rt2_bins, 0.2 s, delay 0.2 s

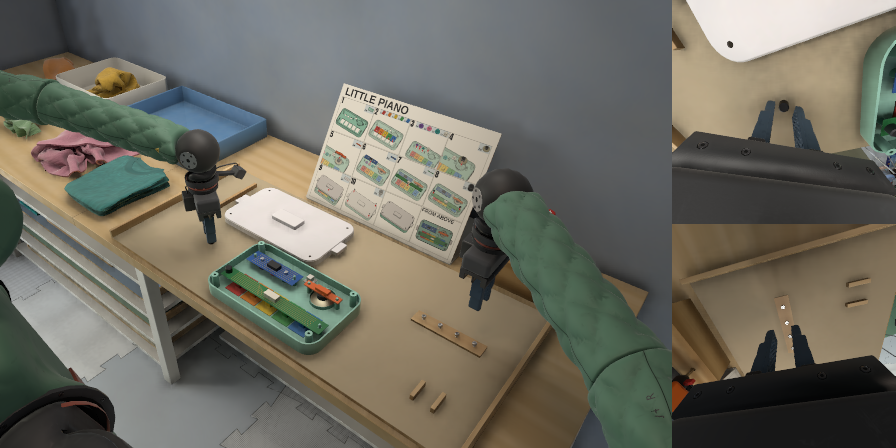R 726 -313 130, 0 0 -100, -100 -6 0, 22. L 591 282 37, -1 0 -100, -45 -89 0, 26. Camera 33 -596 802, 60 54 -59, 67 -74 1

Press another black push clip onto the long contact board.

0 128 128 128 128 128 128 205 128 128 127 128 128 128 195
